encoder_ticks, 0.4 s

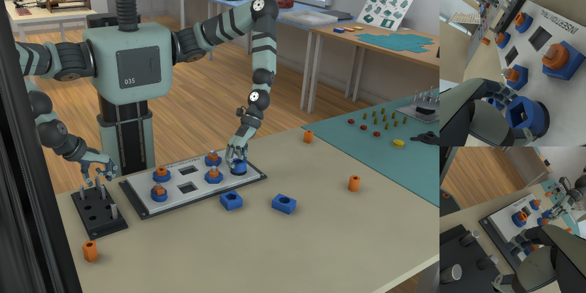R joints 129 59 36 112 37 -38 -130, 398 -232 89, 0 0 -100, -13 99 0, 39, tips 13 14 105, 20 65 105, 6 65 106, -9 34 56. L joints 131 36 11 115 -6 -11 -97, 457 183 55, 13 4 -99, -27 96 0, 44, tips 14 -11 105, 21 -68 105, 5 -68 105, -9 -36 47. Torso joints 715. Base. Camera 1344 -406 698, -75 44 -49, 50 87 1
3514,2718,2462,3320,2470,1621,574,39,13,14,105,20,65,105,6,65,106,-9,34,56,3539,2454,2177,3355,1978,1925,940,44,14,-11,105,21,-68,105,5,-68,105,-9,-36,47,715,0,0,2048

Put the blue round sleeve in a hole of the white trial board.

3500,2719,2460,3328,2458,1638,577,31,13,18,105,20,61,106,6,60,106,-9,34,55,3535,2448,2177,3347,1980,1917,939,29,17,-48,93,18,-48,101,5,-49,99,-9,-36,47,715,0,0,2048
